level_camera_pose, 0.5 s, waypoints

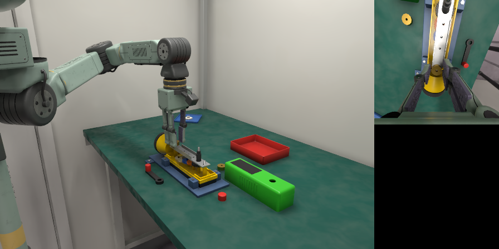R -36 289 756, 0 100 0, -77 0 -64, 27. Base. Camera 376, 0 31 95, 100 2 0
R491572439500600500423500436027 B500500500

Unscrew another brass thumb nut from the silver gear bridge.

R493572438500600500423500436027
